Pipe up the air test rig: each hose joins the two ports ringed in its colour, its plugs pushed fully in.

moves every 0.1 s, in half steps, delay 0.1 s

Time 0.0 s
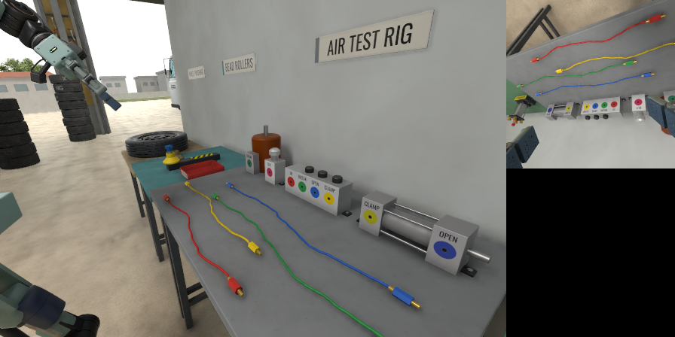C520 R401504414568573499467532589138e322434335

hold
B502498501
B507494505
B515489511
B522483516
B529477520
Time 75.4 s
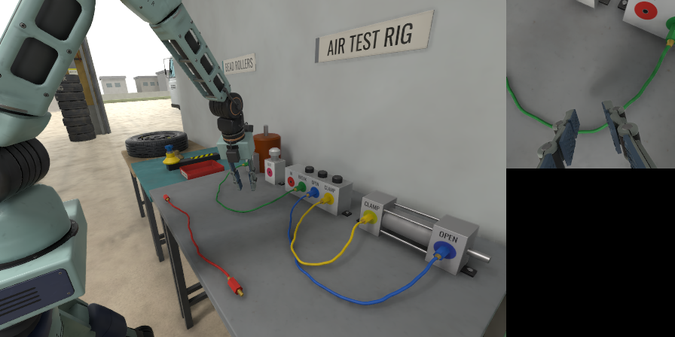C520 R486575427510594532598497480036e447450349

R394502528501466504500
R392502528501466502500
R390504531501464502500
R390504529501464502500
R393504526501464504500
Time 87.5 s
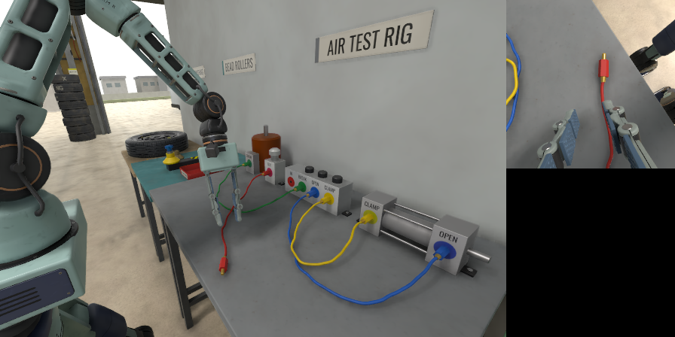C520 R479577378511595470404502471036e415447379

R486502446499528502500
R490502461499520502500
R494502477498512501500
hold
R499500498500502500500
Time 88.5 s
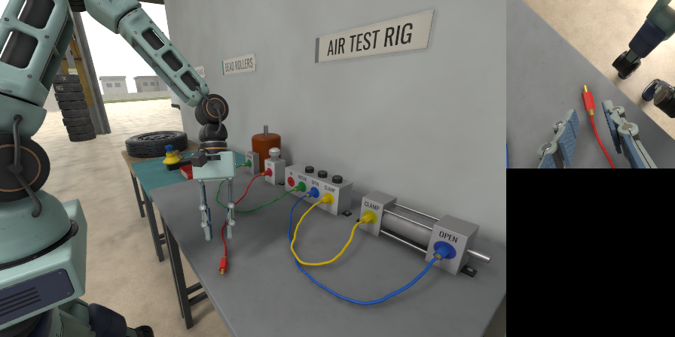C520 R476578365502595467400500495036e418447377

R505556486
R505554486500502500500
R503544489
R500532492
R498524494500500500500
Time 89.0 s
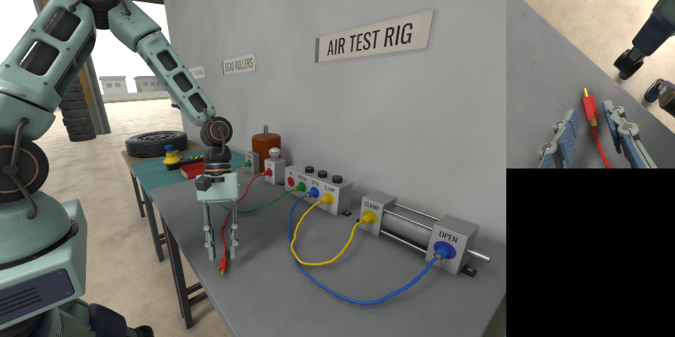C520 R478591363501594467400500496036e426454383

R499512498
hold
hold
R500502500500500500464
hold
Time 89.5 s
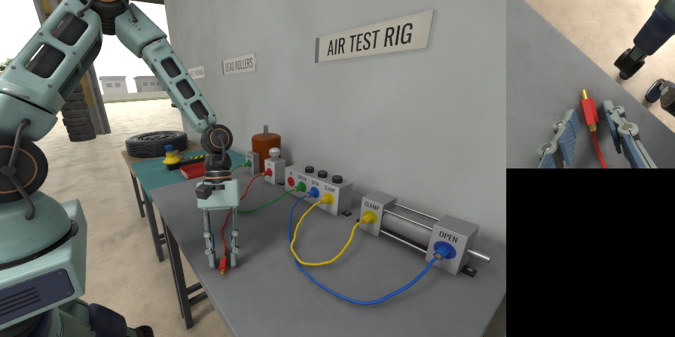C520 R477594362501594467400500496036e428455385

hold
hold
hold
hold
hold
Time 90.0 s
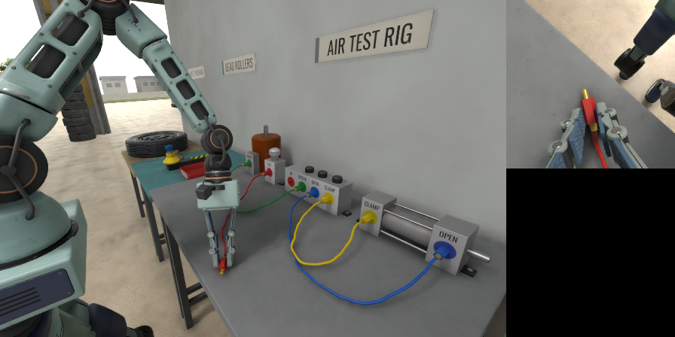C520 R478594362501594467400500496018e428456385

hold
R503488503500496500500
R504474509500492500500
R509452520500486500500
R514438531500478500500
R519442541500470500500
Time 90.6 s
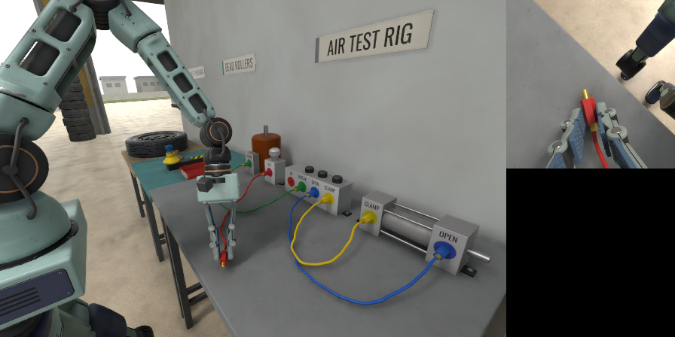C520 R479589364503595467400500490018e424452382

R523458548499464498500
R524476552499462498500
R524492552500462500500
R524498552500462500500
R524500552502462499500
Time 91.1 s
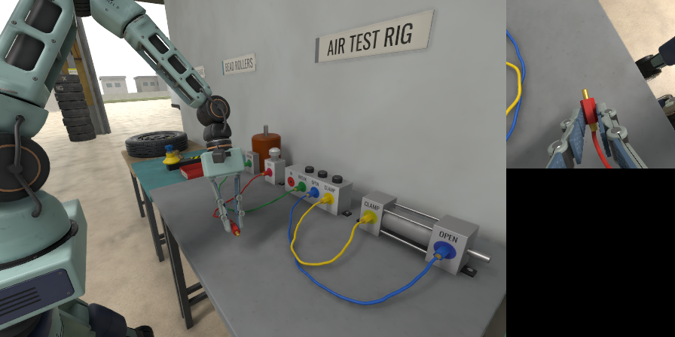C520 R484579377514594470409501459018e418448379

R522500552502462499500
R523498550501462498500
R523498550501462498500
R524498552502462499500
R523498550502464499500
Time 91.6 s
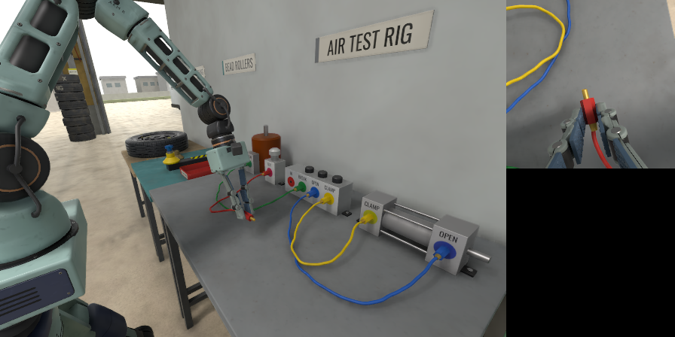C520 R490579391525594478429502429018e419449380

R524498552502462499500
R522498552502462499500
R524498552502462499500
R524498552502462499500
R523498550500462500500
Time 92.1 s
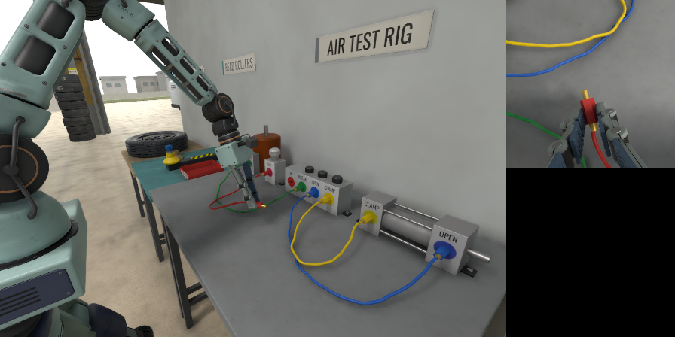C520 R497578405531595489458503409018e422450380

R523498550502462499500
R522500552502462499500
R521500550502462499500
R522498552502462499500
R524498552502462499500
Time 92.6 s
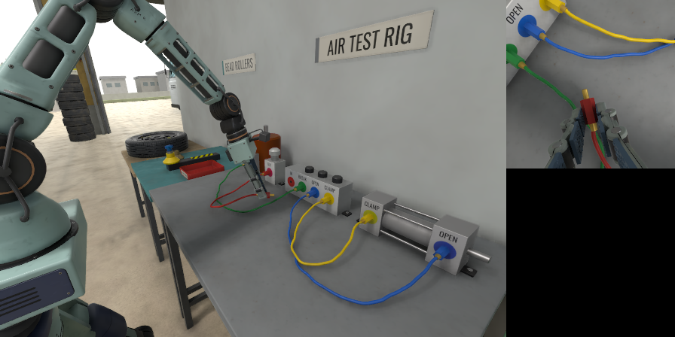C520 R502578418533594501493503400018e429452379

R523498550500462500500
R521498550500462500500
R521500550502462501500
R521506550502462501500
R523512550502462499500
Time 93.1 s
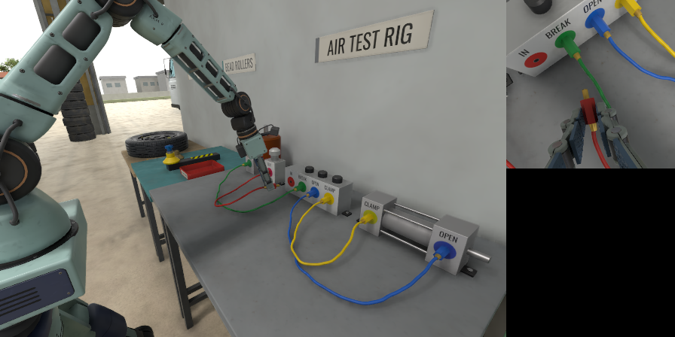C520 R508577432530595512528504404018e438456377

R520522546502466499500
R516526539502472499500
R511524528502478499500
R506516517502486499500
R502508508
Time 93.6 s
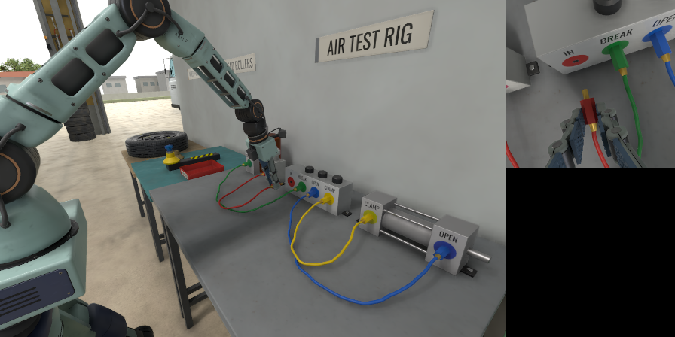C520 R513583444525594521555505416018e449463377

hold
hold
hold
R509498504
R521498509
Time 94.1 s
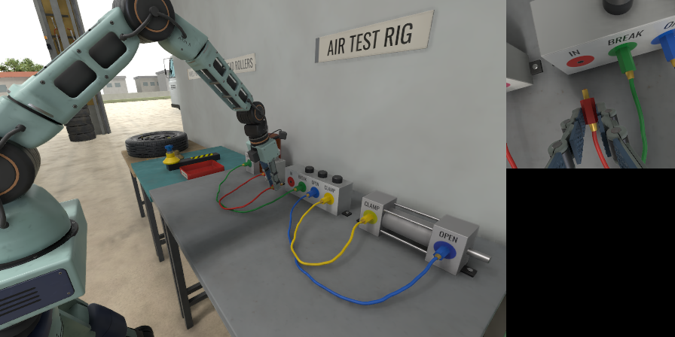C520 R514584445524594523557505418018e450464376

R531500515499498502500
R533502516
R528500513
R520500511501500498500
R518498512
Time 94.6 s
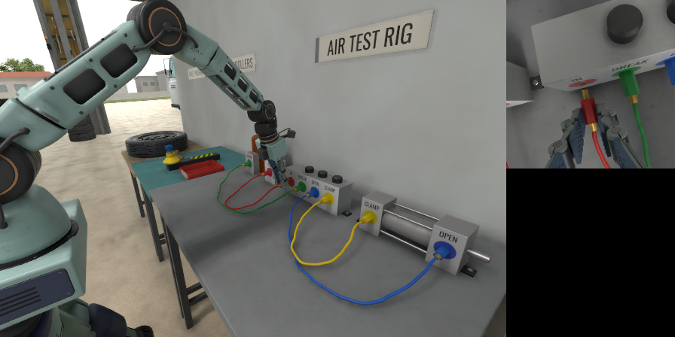C520 R521584448523595522557505418018e455470378

R518500512
R520500513501500498500
R523500517503500495500
R528500520503500495500
R530500519505500495500
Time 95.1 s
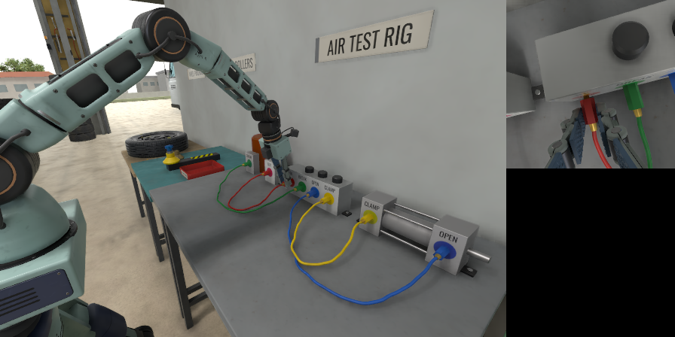C520 R524584451524595522557505418018e456473380

R530500519
hold
hold
R510500506503500497500
R500500500500500500500
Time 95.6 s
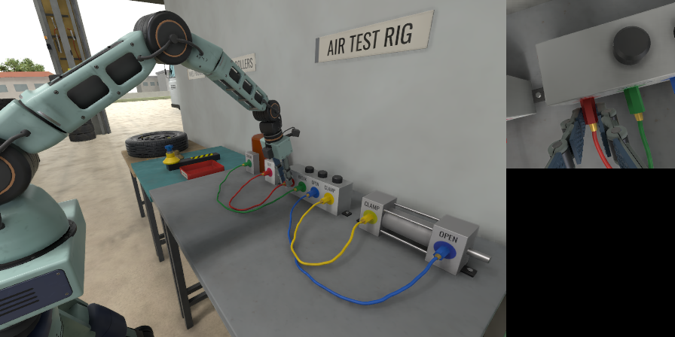C520 R525584451524594523557505418018e457475380

R498500499
R498500499
hold
hold
R498500499500500500522
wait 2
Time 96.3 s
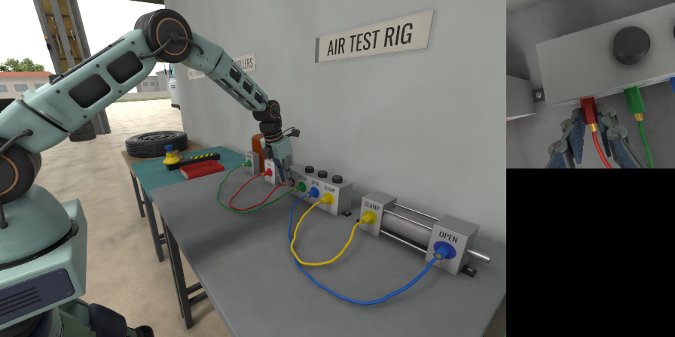C520 R525584451524594523557505418020e457474380

hold
hold
hold
R498496499
R495488495
R489472490
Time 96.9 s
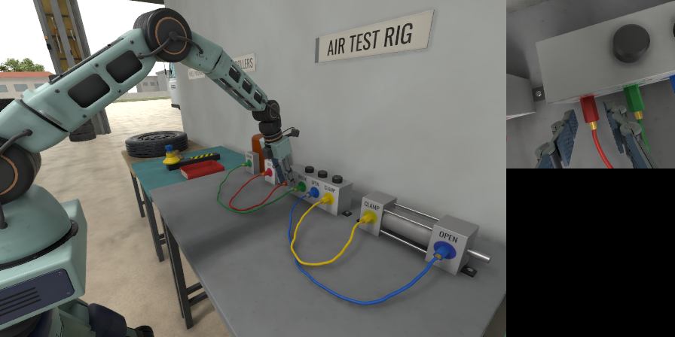C520 R525583451524594523557505418040e456473379

R481456484
R469444475
R456438468
R447438464
R440438460
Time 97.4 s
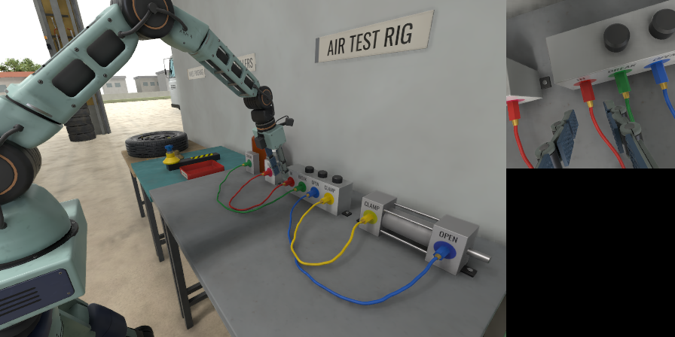C520 R518571446524594523557505418040e449462373

R442446461e453446454
R450452466
R462466475
R473478484
R487490491
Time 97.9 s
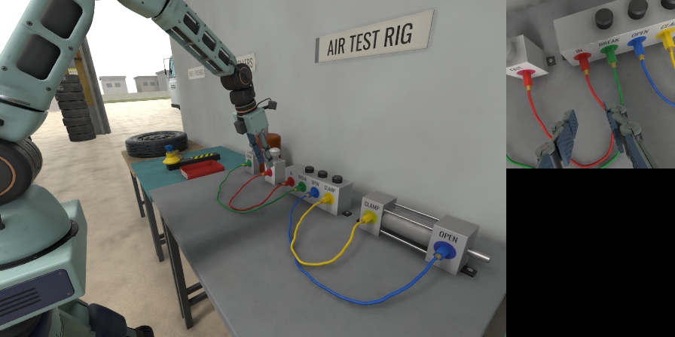C520 R504557436524594523558505418040e437448363

R497496497
hold
hold
hold
hold
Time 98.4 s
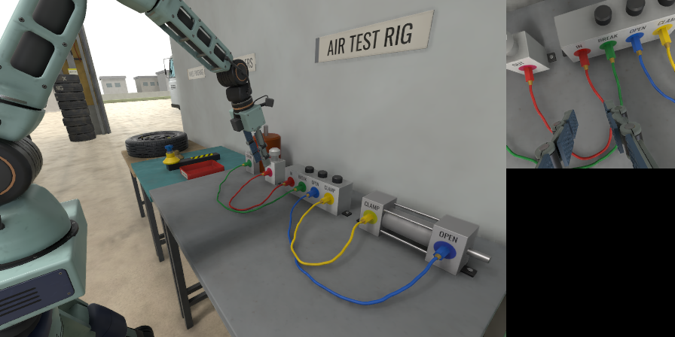C520 R502556435524594523558505418040e435447362

hold
hold
hold
hold
hold
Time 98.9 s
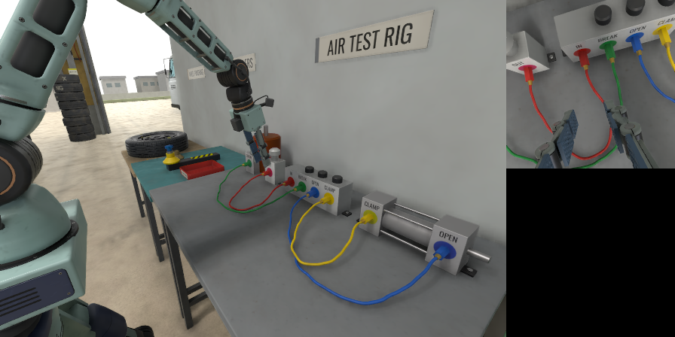C520 R503556435524594523558505418040e435447362

hold
hold
hold
hold
hold
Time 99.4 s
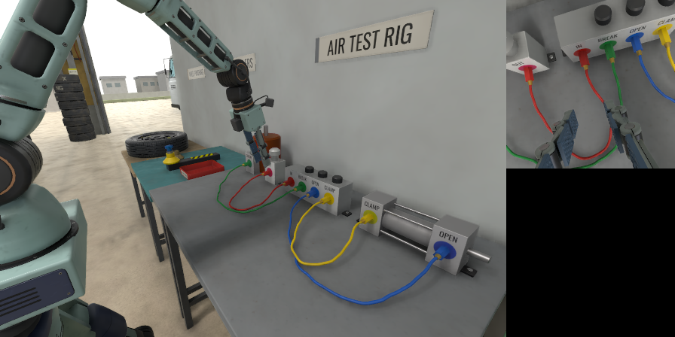C520 R503556435524594523558505418040e435447362

done
